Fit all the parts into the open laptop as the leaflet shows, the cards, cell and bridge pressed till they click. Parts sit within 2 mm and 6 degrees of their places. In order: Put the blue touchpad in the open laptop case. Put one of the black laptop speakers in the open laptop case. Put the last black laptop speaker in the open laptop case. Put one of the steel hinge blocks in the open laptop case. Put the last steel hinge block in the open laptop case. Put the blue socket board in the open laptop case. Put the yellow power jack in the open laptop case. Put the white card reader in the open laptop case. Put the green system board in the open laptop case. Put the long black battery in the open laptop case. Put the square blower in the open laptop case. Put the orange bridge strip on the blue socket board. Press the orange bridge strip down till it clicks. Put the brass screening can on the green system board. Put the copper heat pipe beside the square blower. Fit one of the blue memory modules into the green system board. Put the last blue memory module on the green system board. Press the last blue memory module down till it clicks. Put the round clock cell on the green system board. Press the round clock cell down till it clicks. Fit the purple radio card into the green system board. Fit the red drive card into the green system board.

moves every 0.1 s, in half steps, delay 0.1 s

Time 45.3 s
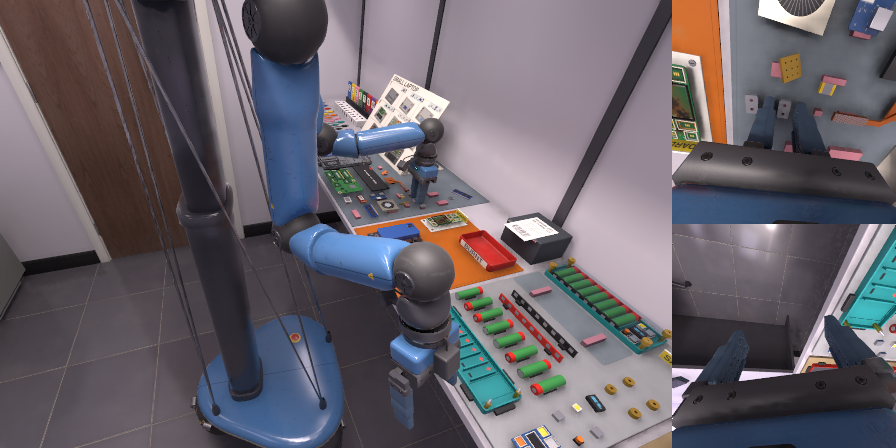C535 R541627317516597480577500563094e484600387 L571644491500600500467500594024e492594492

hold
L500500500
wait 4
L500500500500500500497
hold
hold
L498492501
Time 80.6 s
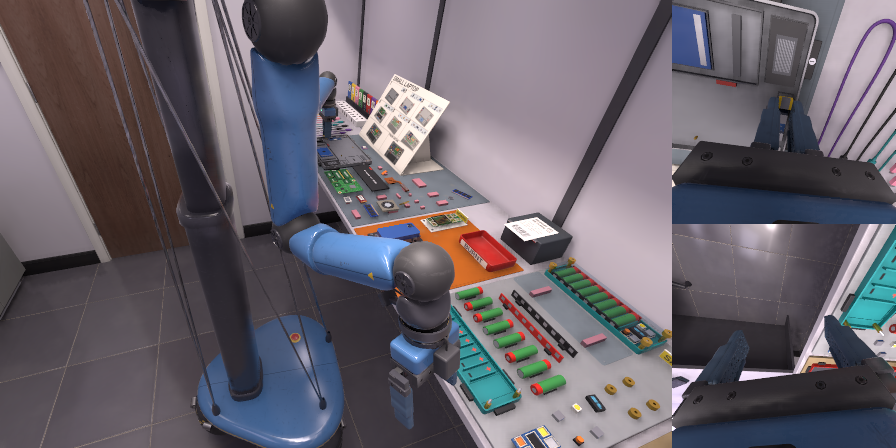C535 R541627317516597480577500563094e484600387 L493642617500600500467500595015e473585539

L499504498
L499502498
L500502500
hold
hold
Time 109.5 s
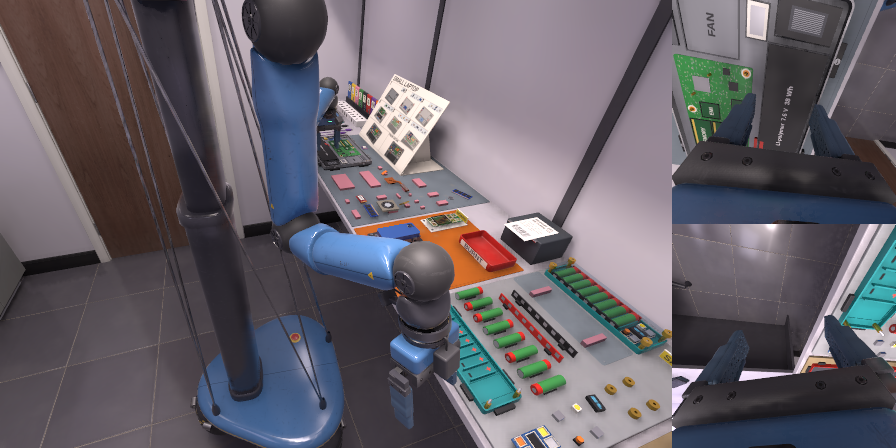C535 R541627317516597480577500563094e484600387 L497637571500600501405500468066e464599499

L547500411497502499500
L547500411
L547500413499502498500
L549500412
L548500410500502500500
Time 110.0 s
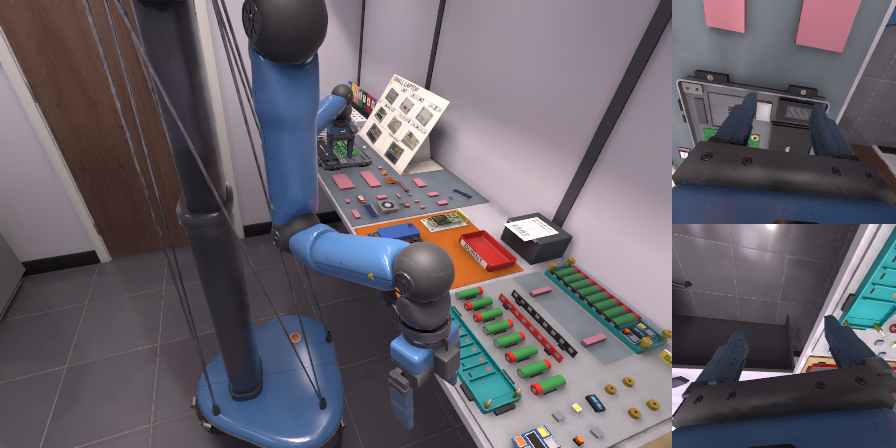C535 R541627317516597480577500563094e484600387 L509637549500600500405500469066e459600490

L548500410
L548500410499502498500
L548500410
L549500412497502499500
L551500411497502499500
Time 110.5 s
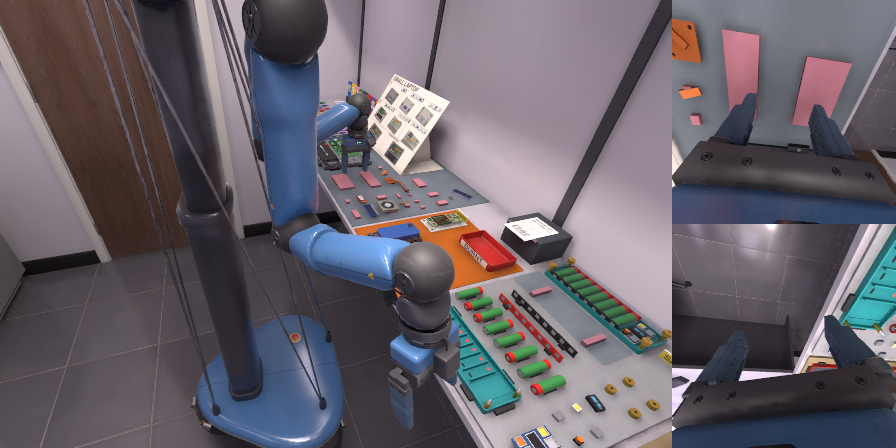C535 R541627317516597480577500563094e484600387 L522637524500600501404500471066e454599488

L551500411
L550500409499502498500
L550500409
L549500412497502499500
L548498417
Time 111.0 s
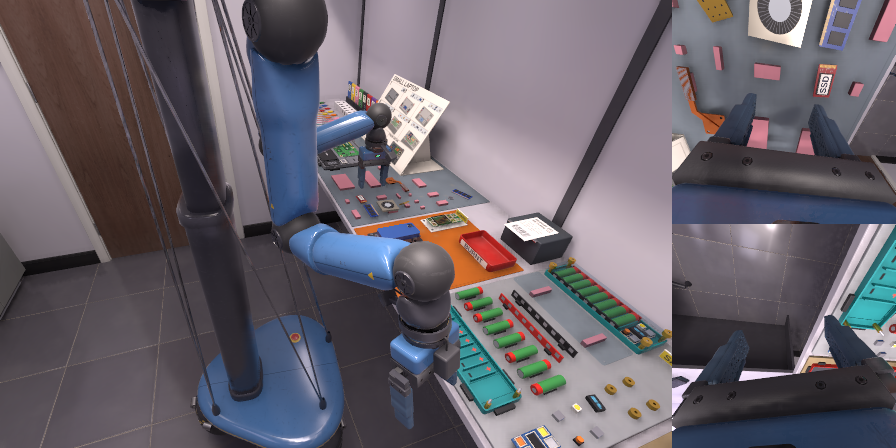C535 R541627317516597480577500563094e484600387 L535637499500600501404500473066e459600492

L541498427498502501500
L532500443
L524502459
L513504478499500498500
L504508491
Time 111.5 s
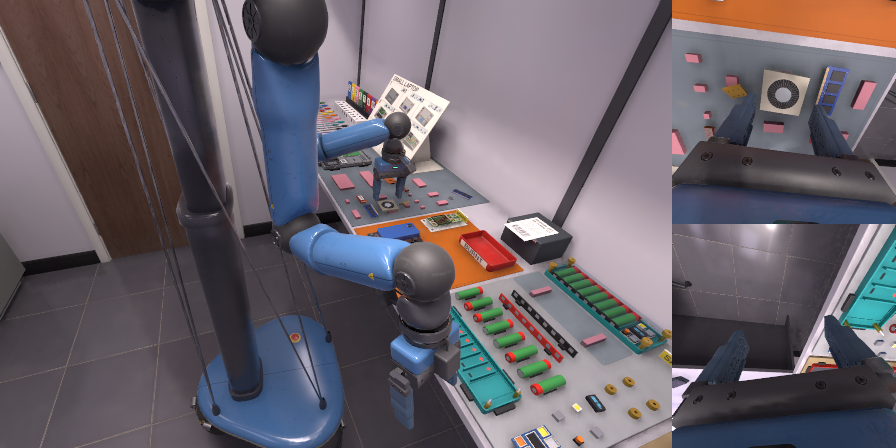C535 R541627317516597480577500563094e484600387 L545637481499600500404499474066e469599491

hold
hold
hold
L502504499
L502508499
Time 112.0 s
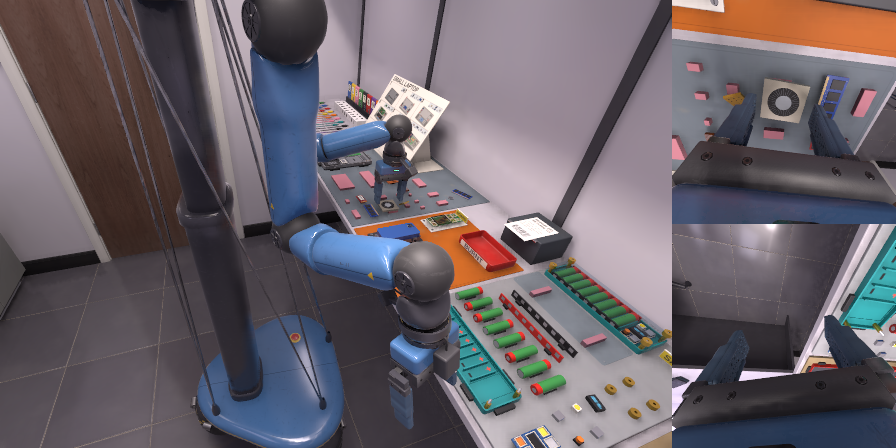C535 R541627317516597480577500563094e484600387 L546639480500600500403500474066e469599491

L500512500
L498514501
L499512503
L501508502
L500506500
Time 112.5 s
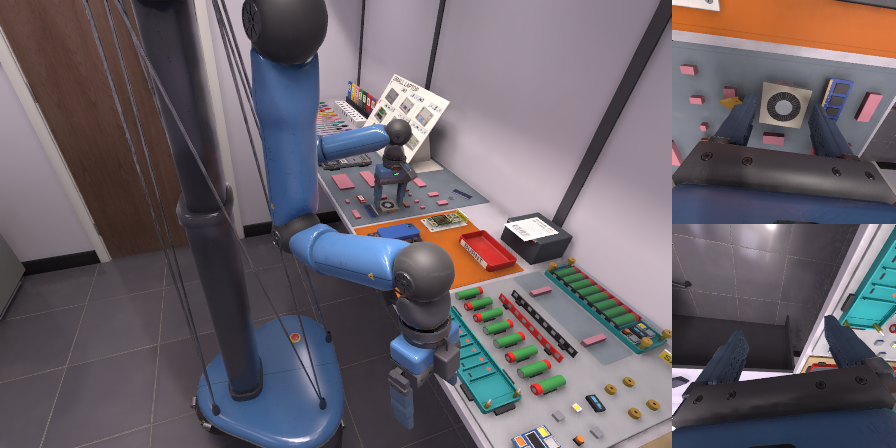C535 R541627317516597480577500563094e484600386 L546642480500600500403500474066e468599491

L500504500
L500504500
hold
hold
L500500500500502500488
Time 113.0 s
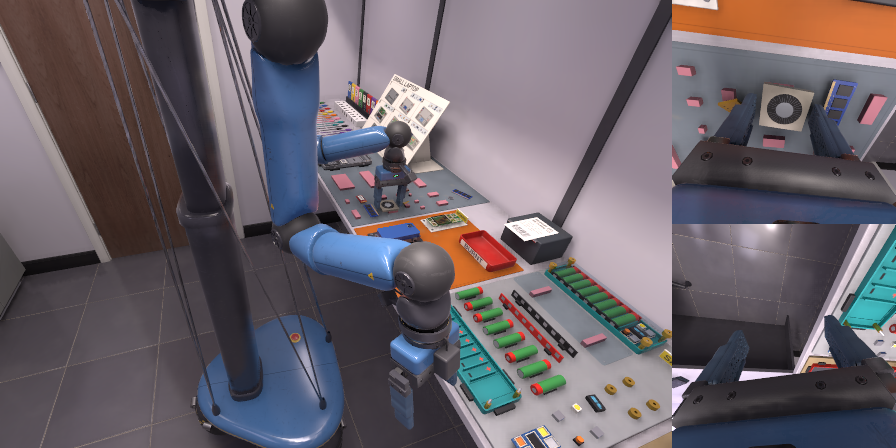C535 R541627317516597480577500563094e484600387 L546643480500600500403500474066e468599491

hold
hold
hold
hold
L500500500500500500497
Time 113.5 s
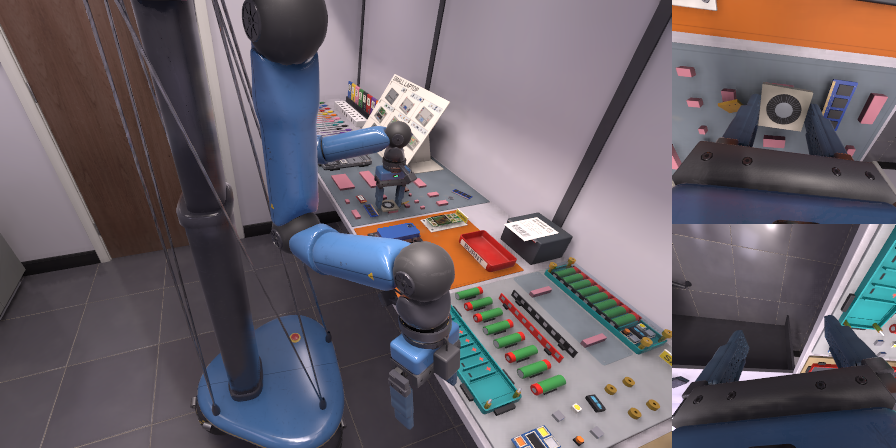C535 R541627317516597480577500563094e484600387 L546643480500600500403500475055e468599491

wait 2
L498490501
L497480504
L496474513
L492472529500498500500
L485482550
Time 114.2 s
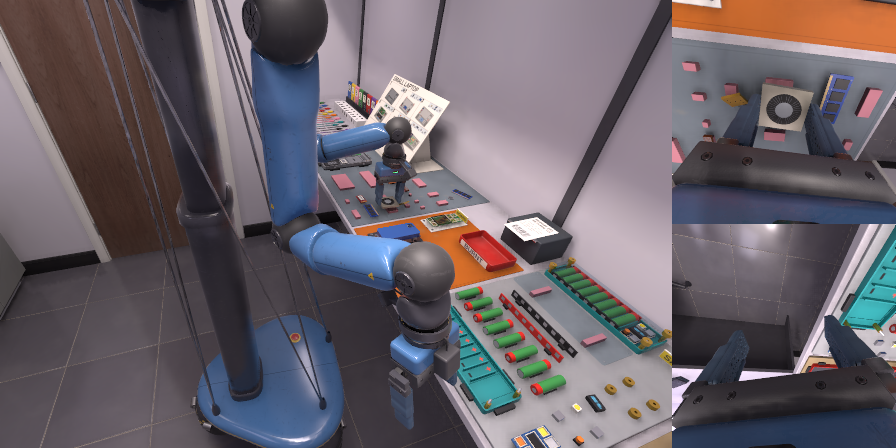C535 R541627317516597480577500563094e484600387 L546640482500600500403500475055e468599491

L480494571500498500500
L476500589500498500500
L472500600500498500500
L471500605
L472498604502496499500
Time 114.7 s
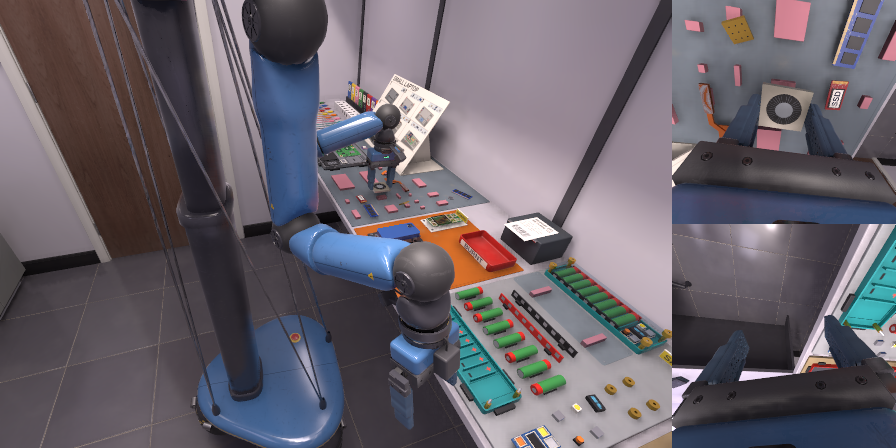C535 R541627317516597480577500563094e484600386 L540637502500600499404500473055e463600492

L472500604
L472500604503498501500
L472500604501498502500
L471500605501498502500
L471500605503496501500
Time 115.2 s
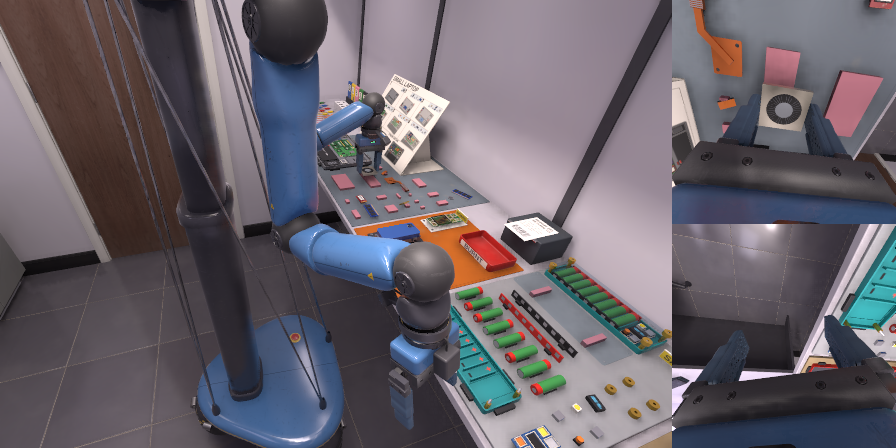C535 R541627317516597480577500563094e484600386 L532637531500600499405500470055e464600494

L472500604
L474498599
L477500591502498499500
L483506572
L488512551501498502500
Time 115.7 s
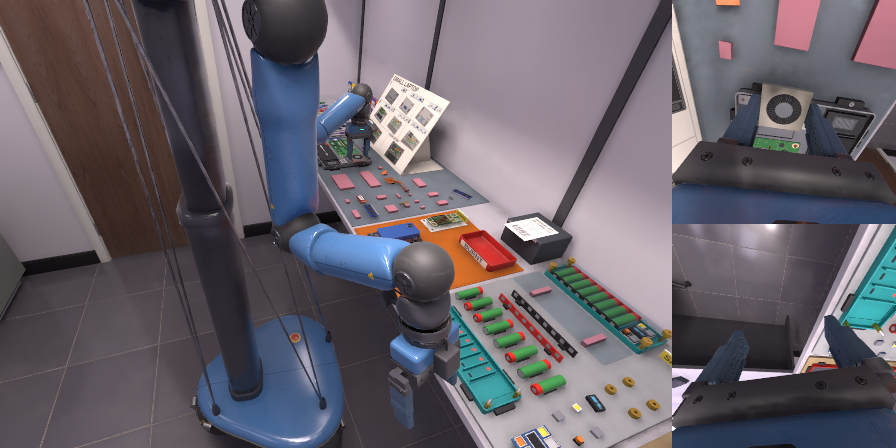C535 R541627317516597480577500563094e484600386 L524637558501600499405500468055e471599502

L492514529
L497512513
L499506503
hold
hold
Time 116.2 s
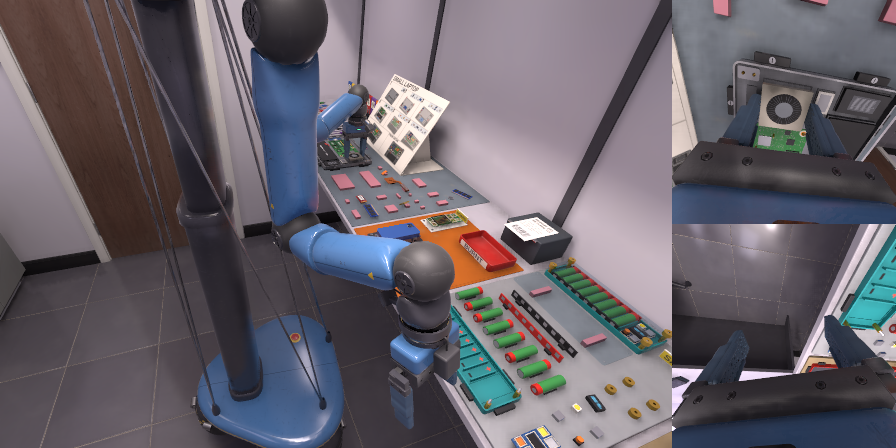C535 R541627317516597480577500563094e484600387 L522641565500600500406500467055e472598505

L500502500
L501506502
L500508500
L500508500
L500508500
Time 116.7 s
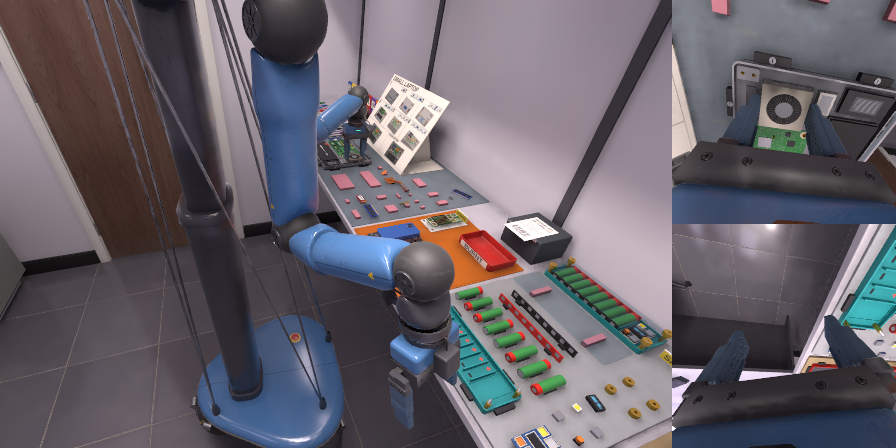C535 R541627317516597480577500563094e484600387 L522642566500600500406500467055e472598505

L500504500
L500502500
L500502500
L500502500
hold
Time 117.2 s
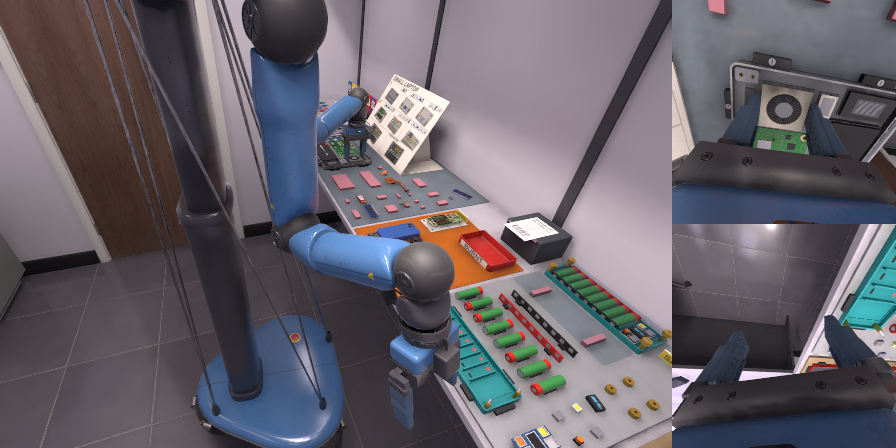C535 R541627317516597480577500563094e484600387 L522643566500600500406500467055e472598505

hold
hold
L500500500500500500504
hold
hold
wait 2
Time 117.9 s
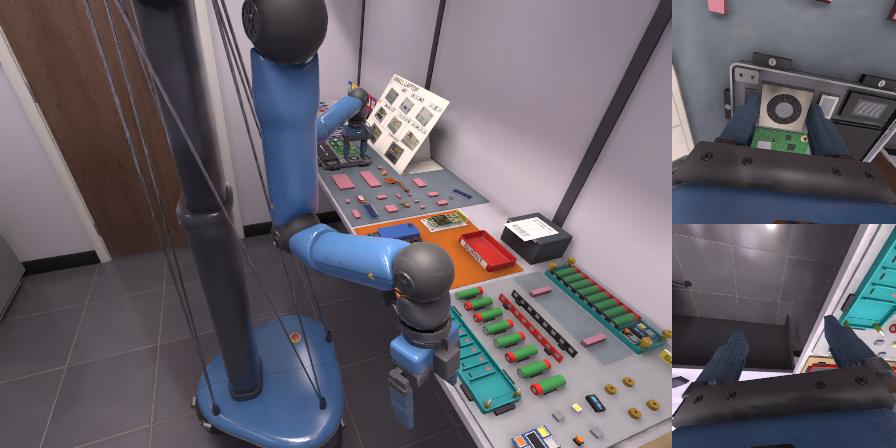C535 R541627317516597480577500563094e484600387 L522643566500600500406500467059e472598505

hold
L500490500
L499482498
L503474496502506499500
L507472492499514498464
L515480486499526498500
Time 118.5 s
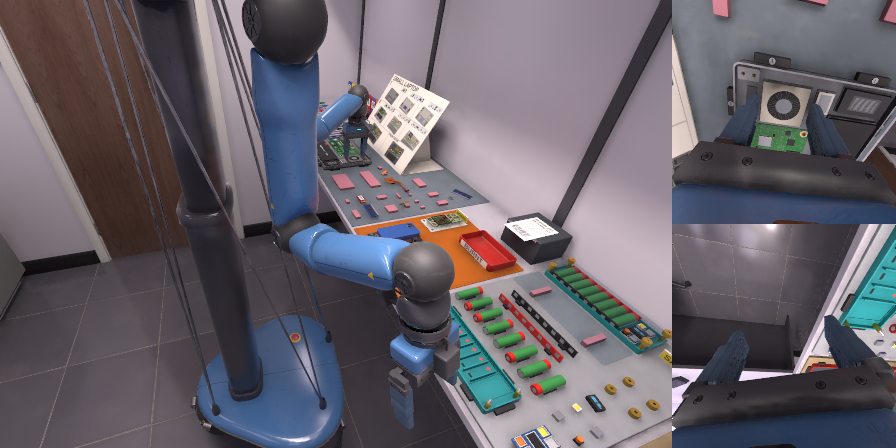C535 R541627317516597480577500563094e484600387 L523639565500600500404501470059e472598505

L520492478500536496500
L527498473500546496500
L533500467500554496500
L540498459502556495500
L544498455501558493500
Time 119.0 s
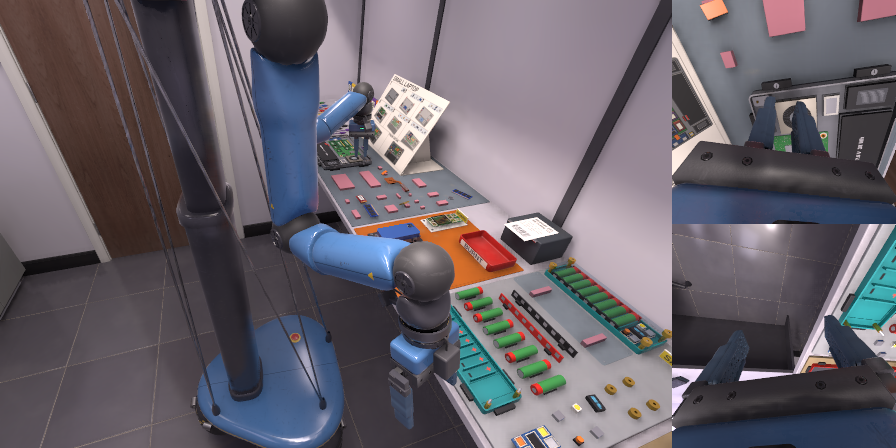C535 R541627317516597480577500563094e484600387 L529637559504600499400504506023e473598504

L546500454501558493500
L545500452502558495500
L544500455504558494500
L541500461503556492500
L532500466504552494500
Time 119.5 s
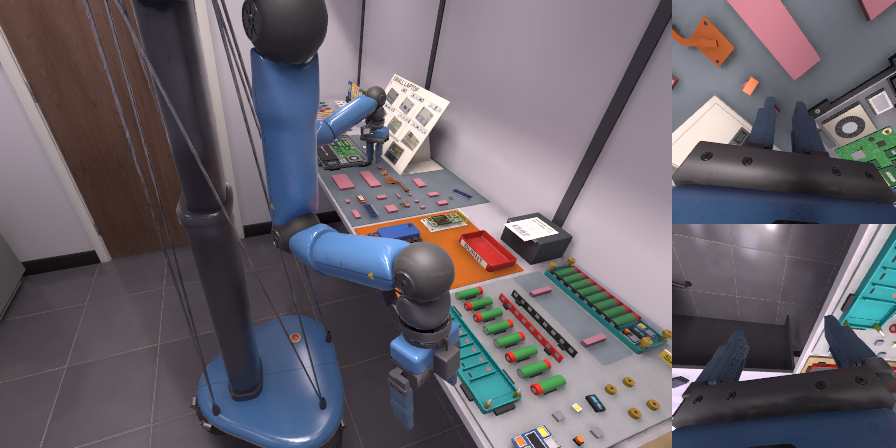C535 R541627317516597480577500563094e484600387 L543637545509600498423508563023e474598501

L527500473504546494500
L519504481502534495500
L513508486501524497500
L507510492502514499500
L503510496
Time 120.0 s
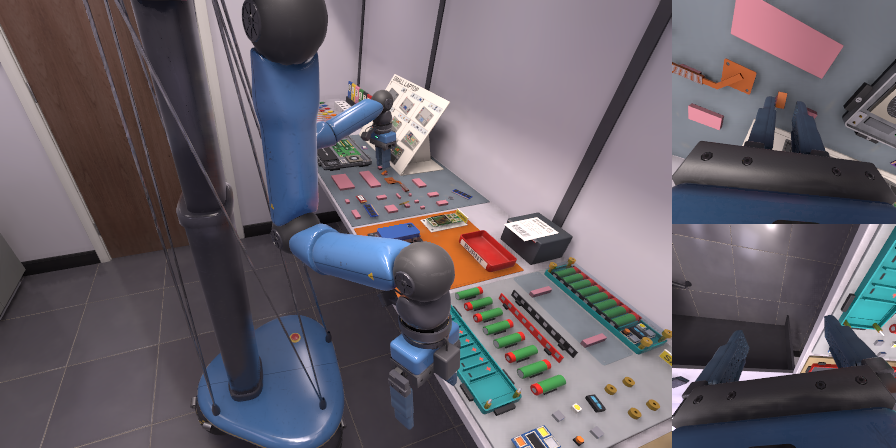C535 R541627317516597480577500563094e484600387 L549639539512599497449509586023e475598500

hold
hold
L500500500
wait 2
L500502500499500503500
L503506501496500506500
